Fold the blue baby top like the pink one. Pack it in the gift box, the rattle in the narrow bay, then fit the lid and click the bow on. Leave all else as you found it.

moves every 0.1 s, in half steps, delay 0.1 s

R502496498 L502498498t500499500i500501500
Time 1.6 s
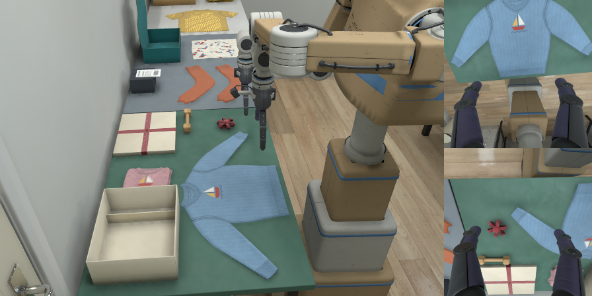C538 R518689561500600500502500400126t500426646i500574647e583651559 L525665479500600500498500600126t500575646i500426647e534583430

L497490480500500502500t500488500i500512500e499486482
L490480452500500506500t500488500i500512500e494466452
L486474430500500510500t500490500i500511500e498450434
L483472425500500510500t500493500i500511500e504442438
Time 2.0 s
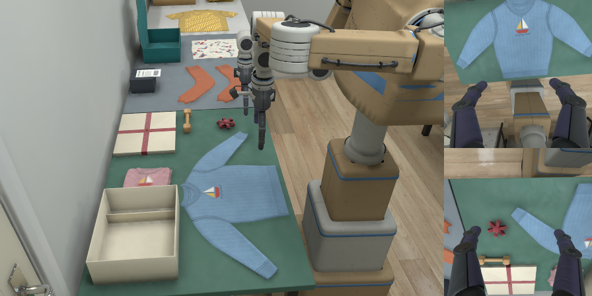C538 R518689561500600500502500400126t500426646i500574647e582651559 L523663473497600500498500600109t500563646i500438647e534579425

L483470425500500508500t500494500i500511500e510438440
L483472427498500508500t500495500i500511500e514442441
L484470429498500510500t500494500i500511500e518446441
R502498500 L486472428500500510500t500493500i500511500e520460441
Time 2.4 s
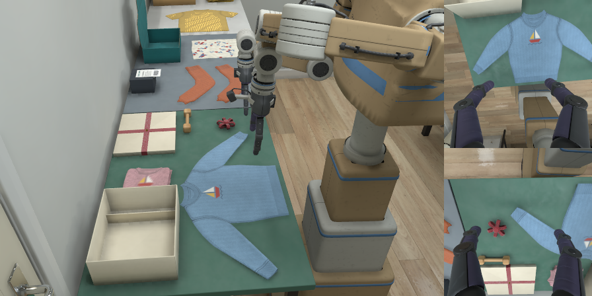C538 R518688561500600500502500400126t500426646i500574647e583651559 L518657457490599500498500600088t500555647i500450647e535567411

L486472428500500508500t500492500i500511500
L484472429498500508500t500492500i500511500
L488478448498500506500t500492500i500511500
L495490476t500492500i500505500
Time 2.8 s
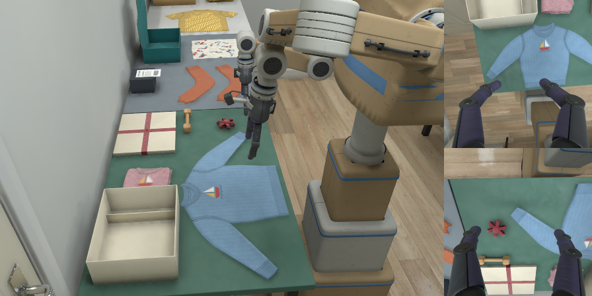C538 R518689561500600500502500400126t500426646i500574647e583651559 L514652442483599500498500600065t500545647i500464647e540560398

Lt500492500i500504500
Lt500493500
Lt500495499i500512498
Lt500495500i500501500
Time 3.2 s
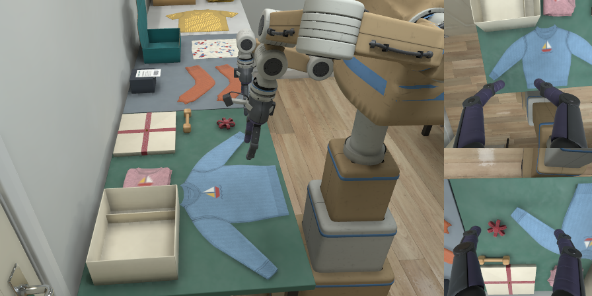C538 R518689561500600500502500400126t500426646i500574647e583651559 L514651441483599500498500600050t500536646i500469647e541559395

L504496500t500493499i500508498
L506494500t500497500i500496500
hold
hold
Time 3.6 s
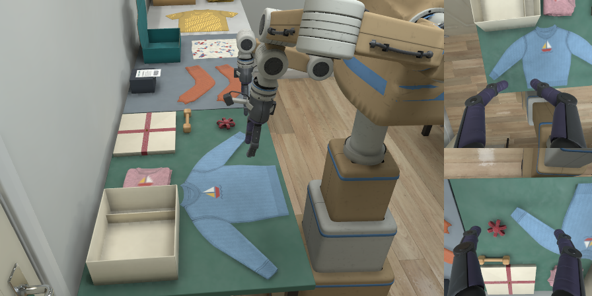C538 R518689561500600500502500400126t500426646i500574647e583651559 L514651441483599500498500600040t500530646i500474646e541559395

hold
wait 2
R500494498500502502500
R494490494502504504500
R484486491504506506500
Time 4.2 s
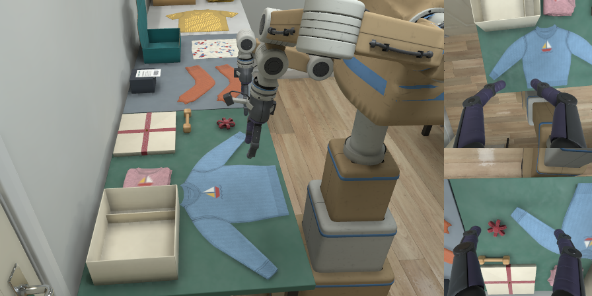C538 R518688560500600500501500400126t500426646i500574647e583651559 L514651441483599500498500600043t500530646i500470646e541559395

R475480485506508510500
R467474479506512514500
R459468471507516518500e476492499
R455462466505520522500e472490497
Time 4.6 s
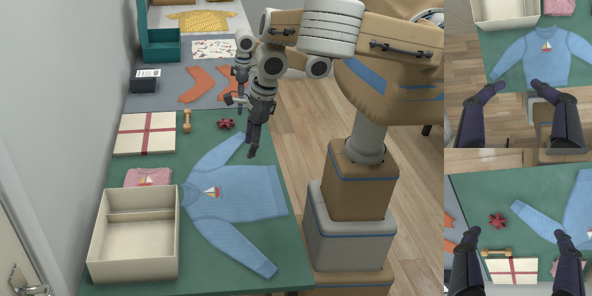C538 R512685557493600505495504400126t500426646i500574647e580650561 L514651441483599500498500600043t500530646i500470646e541559395

R453456458505522526500e470488501
R448452452503524530500e468486505
R450448446499524532500e466484505
R452444440497526536500e464482507
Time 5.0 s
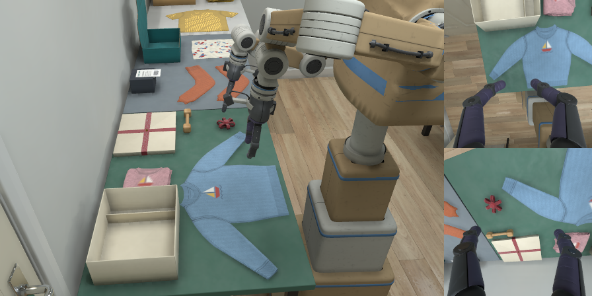C538 R501676549477597511478506403126t500426646i500574647e574648561 L514651441483599500498500600043t500530646i500470646e541559395

R458444433493526538500e464480507
R461446427487526540500e462478507
R469450423481524539500e462476507
R477454423477522539500e462474507
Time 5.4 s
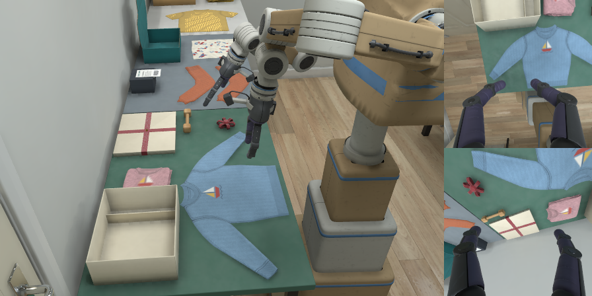C538 R489664533451586515457491410126t500426646i500574647e564642564 L514651441483599500498500600043t500530646i500470646e541559395

R485458422473522537500e462472509
R491462418469516537500e460468511
R479438401472488545500e447450522
R470404381482444553500e429424536
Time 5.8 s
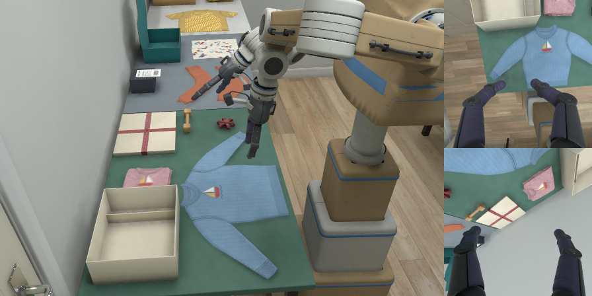C538 R485656518433573510451466420126t500426646i500574647e557637566 L514651441483599500498500600043t500530646i500470646e541559395

R488400380498414546500e426402547
R523440407513410526500e438394552
R548484448524418503500e448388550
R563518484528430485500e459386541
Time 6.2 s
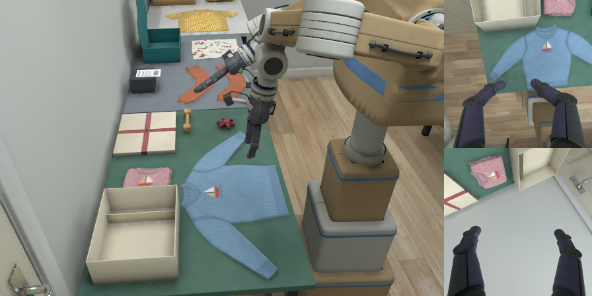C538 R483639493419550469507456410126t500425646i500574647e543618574 L514651441483599500498500600043t500530646i500470646e541559395

R570536502525448467500e467390523
R571542518527466457500e470392505
R565542542528482453500e480394495
R556536568532496455500e486400496
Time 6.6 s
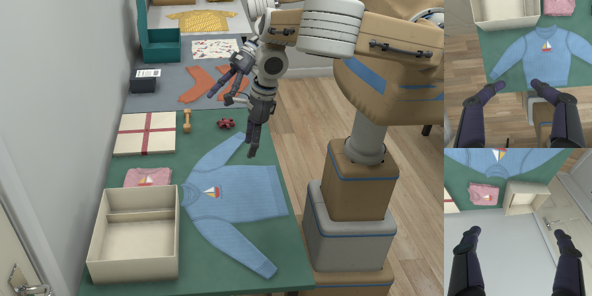C538 R497646492445569453535468412126t500425646i500574647e535595580 L514651441483599500498500600043t500530646i500470646e541559395

R545524589535506459500e494410494
R537514599537514463500e500416494
R529504599535520467500e504426494
R523494589531522473500e504442492
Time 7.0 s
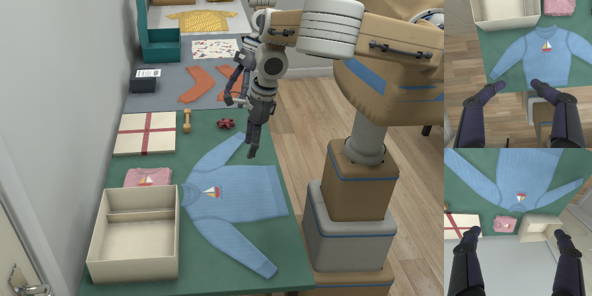C538 R507653510467591473524480405126t500425646i500574647e534576580 L514651441483599500498500600043t500530646i500470646e541559395

R521490577525522479500e506452492
R518486561521518483500e506460492
R514488546516514489500e504474492
R509490524510508494500e502484494
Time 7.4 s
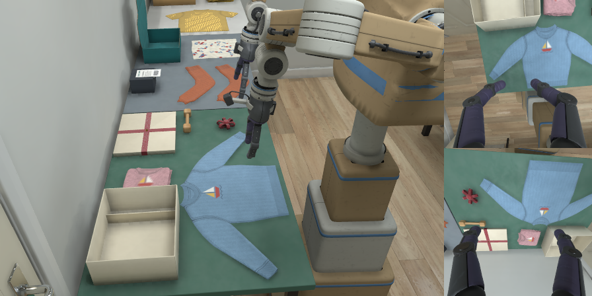C538 R511653528480598495506496400126t500425646i500574647e535566579 L514651441483599500498500600043t500530646i500470646e541559395

R506494510
hold
R504496500500500500500
hold
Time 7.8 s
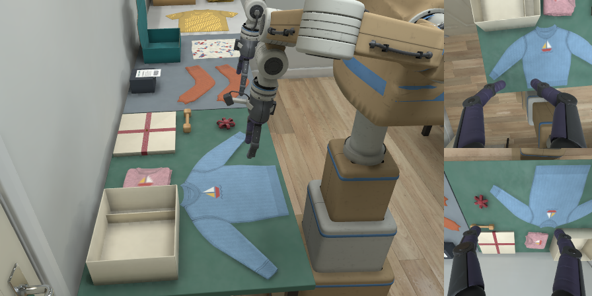C538 R512652531483598500502500400126t500425646i500574647e536563579 L514651441483599500498500600043t500530646i500470646e541559395

R502498500
B504500500
B512500500
B522500500
B528500500
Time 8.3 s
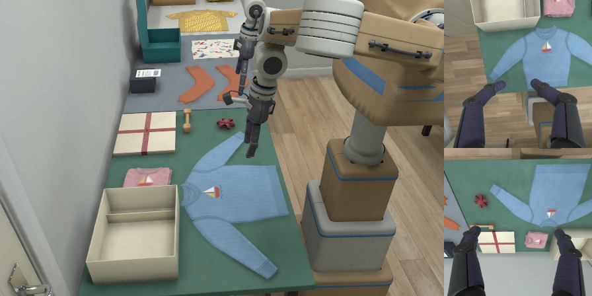C538 R510651531482598500502500400126t500425646i500574647e534563579 L513650441483598500498500600043t500530646i500470646e539559395

B530500500
B528500500
B523500500
B514500500
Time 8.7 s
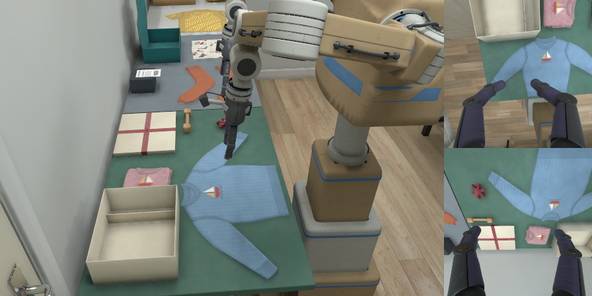C538 R497652531483599500502500400126t500425646i500574647e521563578 L499651440483599500498500600043t500530646i500470646e527559395

hold
hold
hold
hold
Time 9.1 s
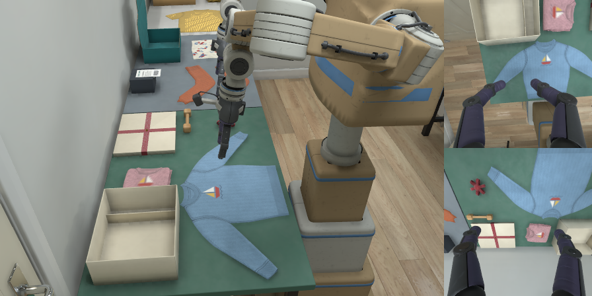C538 R494651531482598500502500400126t500425646i500574647e518563579 L497651440483599500499500600043t500530646i500470646e524559395

hold
R500500500 L500500500
R504510500e496532504 L504510500e496526496
R504524500e494558506 L506524500e496552494
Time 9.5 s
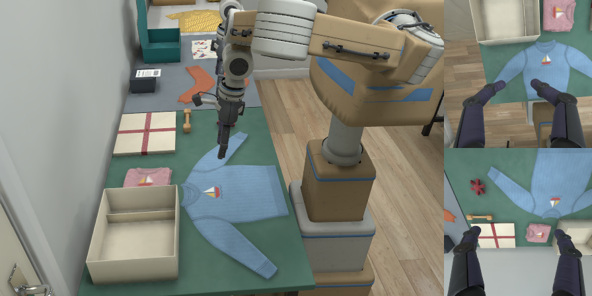C538 R494652531483598500502500400126t500425646i500574647e518563578 L496651440483599500498500600043t500530646i500470646e523559395

R502538502e494572506 L504538502e496568494
R502548502e494580504 L502548500e494574496
R502550500e494574502 L502550500e494570498
R502548500e496562500 L502548500e494564498
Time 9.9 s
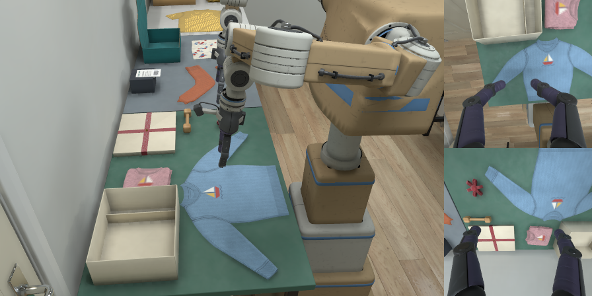C538 R494660531483599499502500400126t500425646i500574647e517578580 L496659440483599500498500600044t500531646i500470646e523572393

R504536500e498546498 L502536502e496550500
R504532500e500538500 L504532500e498546500
R504536500e500542500 L504536500e498554498
R502542500e498546500 L502542500e496562498
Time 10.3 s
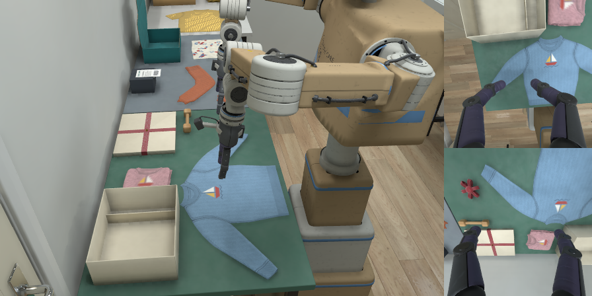C538 R494669531483598500502500400126t500425646i500574647e516589580 L496668440483599500498500600044t500531646i500470646e522584393

R502534500e498538500 L502536500e498550498
R502536500e500538500 L502536500e498552500
R504534502e500540500 L504534502e498556500
R502524502e500534500 L504526502e498546500
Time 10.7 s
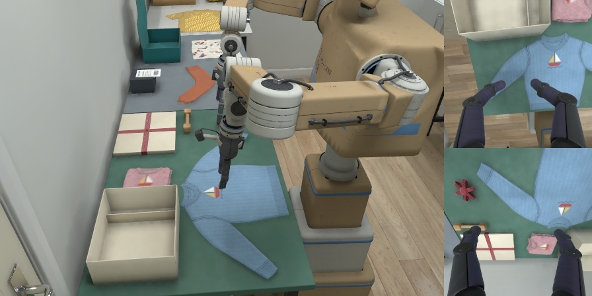C538 R494678531483598500502500400126t500425646i500574647e516597580 L496677440483599500499500600044t500531646i500470646e521595392

R502510500
hold
hold
L502500500
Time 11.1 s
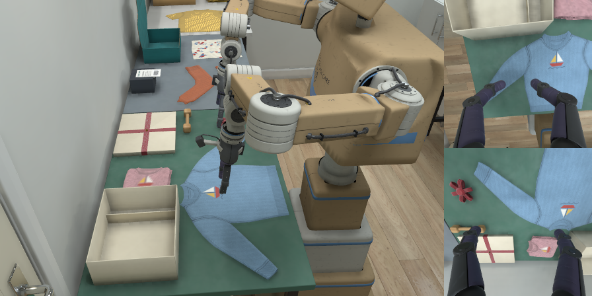C538 R494681531482598500502500400126t500425646i500574647e516601580 L497680440483599500498500600044t500531646i500470646e521601392

hold
R502500498t500504500i500495500 L500500500
R489518482500502500500t500512500i500488500e493500474 L490518510500494500500e493504520
R475538461500506498500t500512500i500489500e488502448 L477540521500488498500e485502537
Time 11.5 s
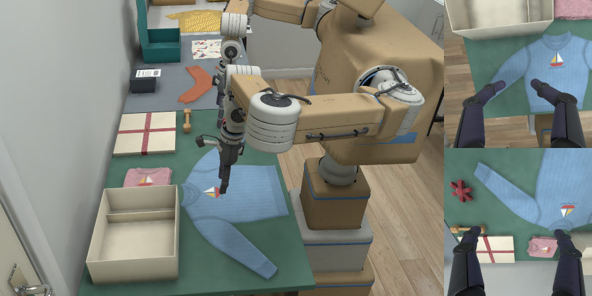C538 R494682530483598500502500400126t500427646i500572647e516601580 L496681440483599500498500600044t500531646i500470646e521601392

R464548451500508498500t500510500i500489500e486514434 L467550525500486498500e484498547
R462550449500508498500t500507500i500489500e488528432 L463552525500486500500e484502551
R464548449498508500500t500505500i500489500 L465550527502486500500e486516547
R464550449498508500500t500505500i500489500 L467550527502486500500
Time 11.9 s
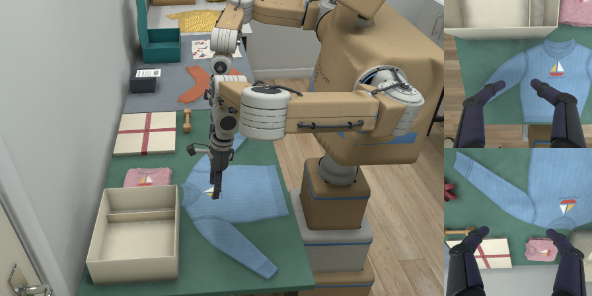C538 R487691521485599501497501400099t500441647i500557647e514604567 L490691445485599498489501599044t500531646i500470646e518601402

R464550449500508500500t500506500i500489500 L467550527500486500500
R464550449500508500500t500507500i500489500 L467552527500488500500
R471550457t500508500i500489500 L473552523502492500500
R479552469t500508500i500488500 L478552515
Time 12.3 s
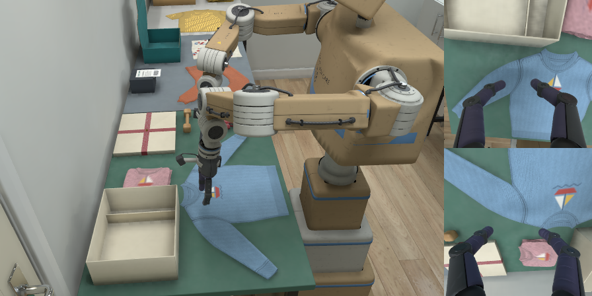C538 R479702511487599502491501400078t500449647i500543647e513612552 L482702451487599496479501598044t500531646i500470646e516608413

R483552475498500502500t500508500i500495500 L482552515
R483552477t500508500i500495500 L484552515500500502500
R483554479t500509500i500496500 L482552515
R489538482t500501499i500496499 L482548513
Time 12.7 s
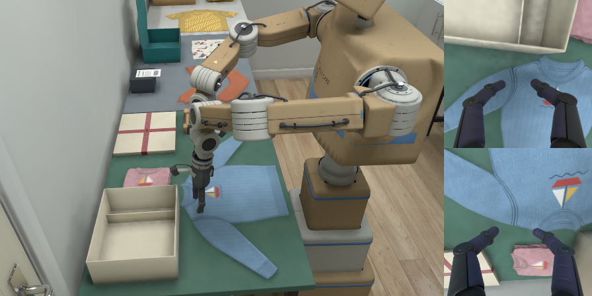C538 R474714505487599501490500400058t500459647i500534647e516621539 L477714454487599497478500597044t500531646i500470646e515617420

Rt500508498i500484496 L490530508
R502500500t500502499i500497499
Rt500511499i500489498 L502498502
Rt500502501i500507502
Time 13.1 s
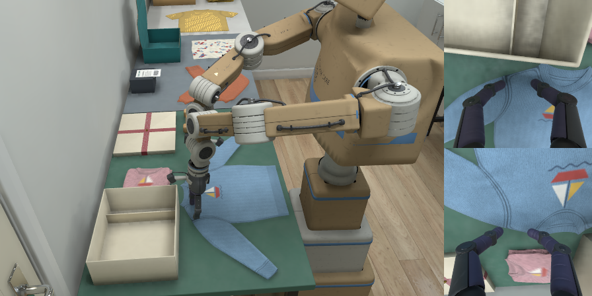C538 R472719502486599501490500400040t500467645i500523645e520626532 L474721456487599497478500597044t500531646i500470646e516623425

hold
Rt500498501
hold
R506502502500500504500 L504498500498500504500
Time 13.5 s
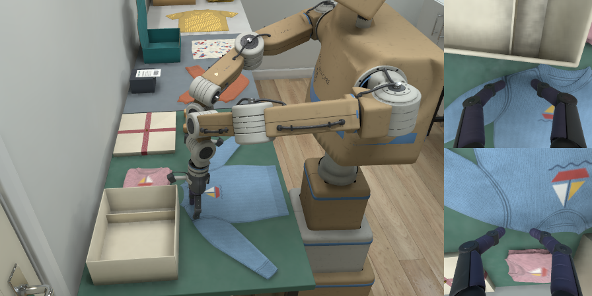C538 R472719502486599501490500400043t500469646i500529647e520626532 L474721456486599497478500597044t500531646i500470646e516623425

R506510502502498514500 L506504500496502514500
R506516500503496520500 L508508502495504520500
R506518498501496524500 L508510502495506522500
R504514500501498520500 L506508502497504520500
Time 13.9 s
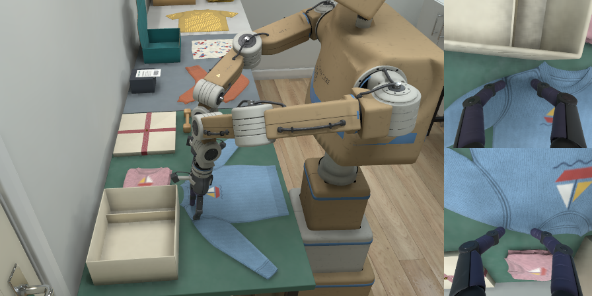C538 R472722502478597502492500400045t500469646i500530647e518627536 L475723456478597495479500598044t500531646i500470646e516623423

hold
hold
R504498500
hold
hold
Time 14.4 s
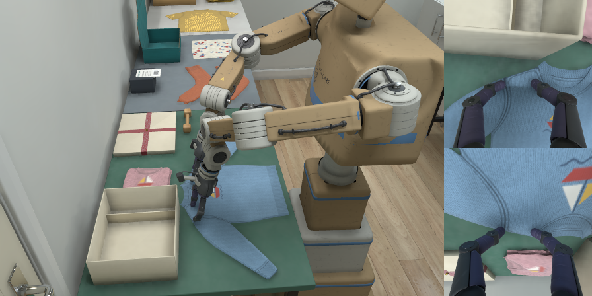C538 R472724501470595502493500400045t500469646i500530647e518628539 L475724456470595494481500598044t500531646i500470646e516624422

hold
R504494502
R506492504
hold
hold
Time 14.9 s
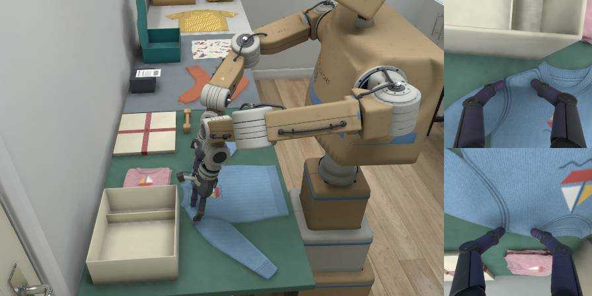C538 R472724502469595502493500400045t500469646i500530647e518628539 L475724456470595494481500598044t500531646i500470646e516624422

hold
R502502500 L502502500
R502508500 L502506500
hold
L504500500
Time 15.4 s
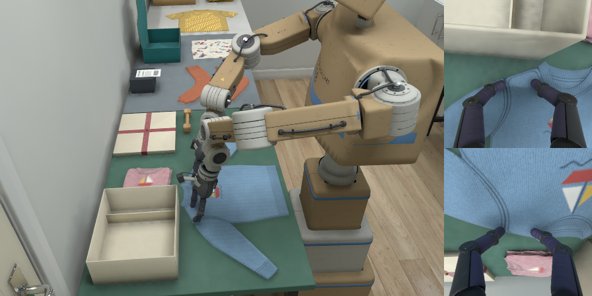C538 R472725501470595502493500400045t500469646i500530647e518629539 L475725456470595494481500598043t500530646i500470646e516625422

Lt500501500
Li500499500
Rt500504500i500496500 Lt500496500i500504500
R504498498t500509498i500487497 L502500504t500492499i500512498
R504500494t500518495i500475492 L502500508t500483496i500524493
R502500494t500521493i500470488 L502500506t500477492i500531488
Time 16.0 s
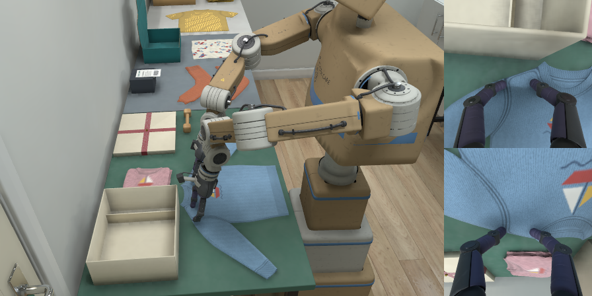C538 R472725501470595502493500400036t500473646i500526646e518629538 L475725456469595494481500598037t500527646i500474646e516625422

Rt500512497i500484495 Lt500485495i500519493
Rt500487505i500519507 Lt500495500i500504501
Rt500484505 Lt500500502i500498503
Lt500501502i500496503
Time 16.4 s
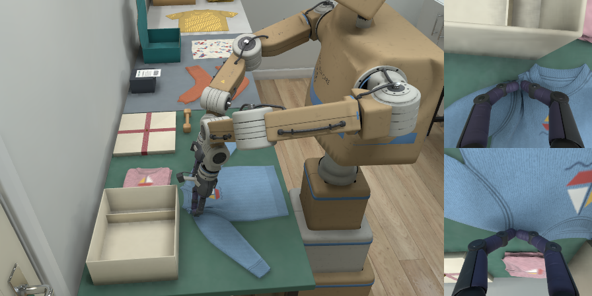C538 R472725500470595502493500400005t500486643i500507641e519630537 L474725457470595494481500598001t500512642i500494640e516625423

R504498500t500498502i500503502 L502498504t500502501i500496502
R502498496t500503500i500495499 L500498508t500504502i500493503
R502498494t500510498i500485496 L500498508t500508502i500490503
Rt500516494i500477491 L502498506t500508502i500490503
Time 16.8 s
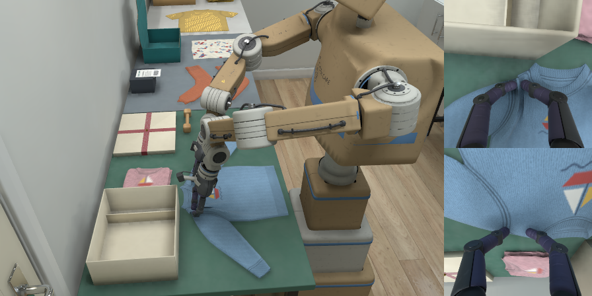C538 R472725500469595502493500400026t500478646i500520646e519630536 L474725458470595494481500598007t500513644i500489644e517625424

R504498500t500511497i500485495 Lt500508502i500492502
Rt500503500i500496500 Lt500507502i500494502
Rt500499501i500502502 Lt500506502i500494502
Rt500499501i500503502 Lt500499501i500502501
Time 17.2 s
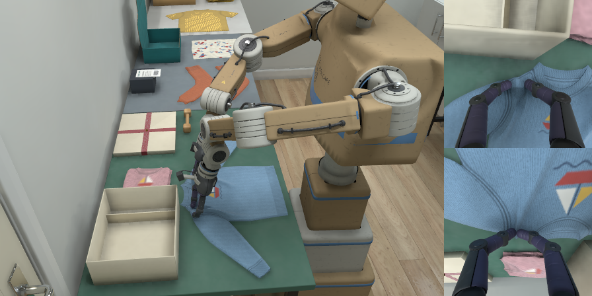C538 R472725499470595502493500400000t500489643i500505642e519630536 L474725458470595494481500598022t500520645i500481646e517625425

R502498496t500498501i500504502 L502500504t500497501
R502498492t500496502i500507503 L500502508t500498500i500501500
Rt500496502i500508503 L502502506t500492497i500513495
Rt500496502 Lt500485494i500524490
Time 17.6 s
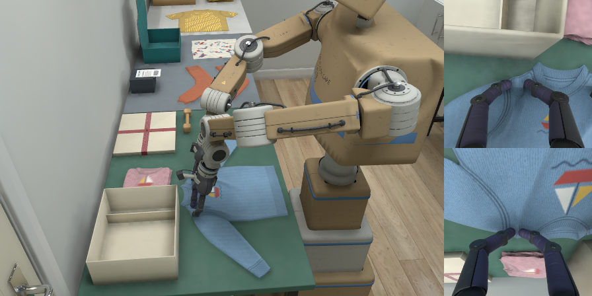C538 R472725498470595502492500400006t500487644i500509644e520630534 L474725459470595494481500598019t500518646i500482647e517625426

Ri500505502 Lt500484493i500525488
Rt500497501 Lt500491496i500514494
Rt500497501i500504501 Lt500495499i500508498
R504498500t500502500i500496499 L500496504t500490497i500514494
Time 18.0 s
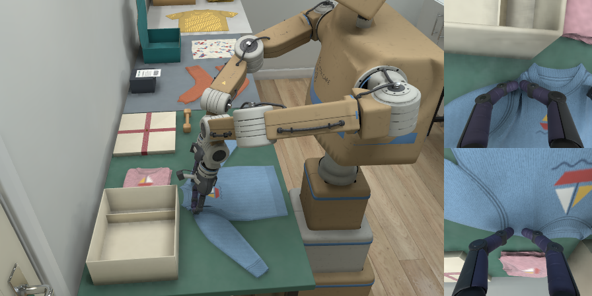C538 R472725498470595502493500400013t500485645i500514646e520630534 L474725460470595494481500598000t500510643i500494643e517626426

R504498494t500511496i500484493 L500498508t500485493i500521489
R502500494t500519491i500473486 L500498508t500485493i500520489
R502498498t500518491i500475486 Lt500488494i500518491
Rt500514494i500482491 Lt500489496i500516493
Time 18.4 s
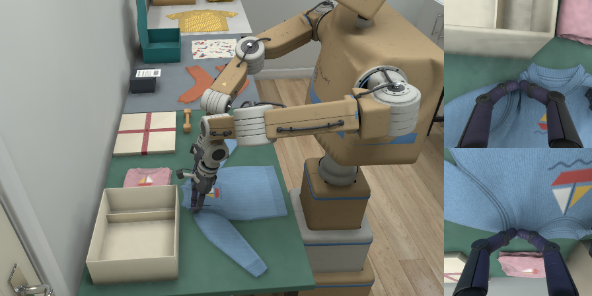C538 R472725497470595503493500400000t500491643i500505642e521630533 L474725461470595494481500598000t500510644i500493643e517626427

Rt500511495i500485493 Lt500490496i500514494
Rt500507498i500491497 Lt500491496i500513494
Ri500492497 Lt500490496i500514494
Rt500514493i500482490 L502498502t500484492i500523487
R504498500t500518490i500477486 Lt500482491i500525486
Li500526485
